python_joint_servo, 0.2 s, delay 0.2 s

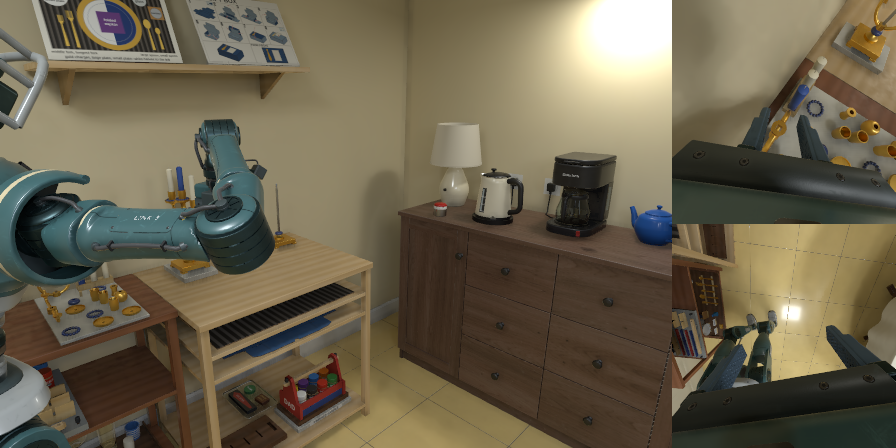R joints 114 84 -88 129 -71 108 -132, 300 -335 409, 0 0 -100, 0 -100 0, 110. L joints 10 49 22 60 -113 56 -41, 484 660 155, 71 3 -71, 5 -100 0, 38. Torso joints 482. Base. Camera -332 -918 696, 84 46 -28, 47 -88 -2
right.servo_j([1.995, 1.467, -1.542, 2.259, -1.237, 1.881, -2.296])
right.gripper.move(0.110)
left.servo_j([0.168, 0.853, 0.376, 1.044, -1.968, 0.979, -0.724])
left.gripper.move(0.038)
torso.move(0.482)
base.move(0.000, 0.000, 0.000)

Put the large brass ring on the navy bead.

left.servo_j([0.176, 0.844, 0.368, 1.017, -1.964, 0.961, -0.747])
